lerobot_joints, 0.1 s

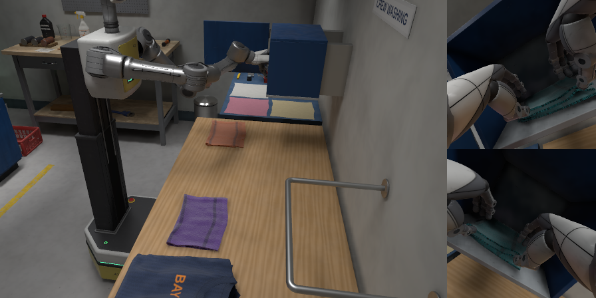R joints 83 9 -74 70 18 -67 89, 796 199 1177, 45 15 -88, 89 5 46, 30, tips 15 27 134, 25 74 136, 6 74 136, -11 74 131. L joints 31 22 -3 103 6 -48 24, 800 316 1181, 73 -9 -67, -68 -6 -73, 30, tips 15 -28 134, 25 -74 135, 7 -74 135, -11 -74 131. Torso joints 825. Base. Camera 802 -1524 1749, -13 85 -51, 99 15 1
{"right_j1.pos": 83.3, "right_j2.pos": 9.0, "right_j3.pos": -73.8, "right_j4.pos": 69.8, "right_j5.pos": 17.5, "right_j6.pos": -67.4, "right_j7.pos": 89.3, "right_grip.pos": 29, "right_thumb_x.pos": 14.7, "right_thumb_y.pos": 27.4, "right_thumb_z.pos": 134.2, "right_index_x.pos": 24.5, "right_index_y.pos": 73.5, "right_index_z.pos": 135.7, "right_middle_x.pos": 6.3, "right_middle_y.pos": 74.1, "right_middle_z.pos": 135.6, "right_ring_x.pos": -11.4, "right_ring_y.pos": 74.0, "right_ring_z.pos": 131.5, "left_j1.pos": 31.4, "left_j2.pos": 21.9, "left_j3.pos": -2.5, "left_j4.pos": 102.7, "left_j5.pos": 5.7, "left_j6.pos": -48.1, "left_j7.pos": 24.2, "left_grip.pos": 29, "left_thumb_x.pos": 14.8, "left_thumb_y.pos": -27.5, "left_thumb_z.pos": 134.1, "left_index_x.pos": 24.7, "left_index_y.pos": -73.9, "left_index_z.pos": 135.1, "left_middle_x.pos": 6.8, "left_middle_y.pos": -74.2, "left_middle_z.pos": 134.9, "left_ring_x.pos": -11.2, "left_ring_y.pos": -74.1, "left_ring_z.pos": 131.4, "t1.pos": 824.6, "forward.pos": 0.0, "left.pos": 0.0, "turn_left.pos": 0.0}

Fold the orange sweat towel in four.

{"right_j1.pos": 83.3, "right_j2.pos": 10.8, "right_j3.pos": -74.1, "right_j4.pos": 76.0, "right_j5.pos": 17.7, "right_j6.pos": -71.6, "right_j7.pos": 90.8, "right_grip.pos": 29, "right_thumb_x.pos": 15.2, "right_thumb_y.pos": 27.1, "right_thumb_z.pos": 134.1, "right_index_x.pos": 24.5, "right_index_y.pos": 74.2, "right_index_z.pos": 135.1, "right_middle_x.pos": 6.3, "right_middle_y.pos": 74.0, "right_middle_z.pos": 135.6, "right_ring_x.pos": -11.4, "right_ring_y.pos": 74.2, "right_ring_z.pos": 131.5, "left_j1.pos": 29.2, "left_j2.pos": 21.9, "left_j3.pos": -2.2, "left_j4.pos": 107.7, "left_j5.pos": 5.4, "left_j6.pos": -50.6, "left_j7.pos": 24.8, "left_grip.pos": 29, "left_thumb_x.pos": 14.7, "left_thumb_y.pos": -27.7, "left_thumb_z.pos": 134.0, "left_index_x.pos": 24.4, "left_index_y.pos": -74.4, "left_index_z.pos": 135.4, "left_middle_x.pos": 6.9, "left_middle_y.pos": -75.0, "left_middle_z.pos": 134.5, "left_ring_x.pos": -11.1, "left_ring_y.pos": -73.8, "left_ring_z.pos": 131.8, "t1.pos": 824.5, "forward.pos": -0.1, "left.pos": 0.0, "turn_left.pos": 0.0}
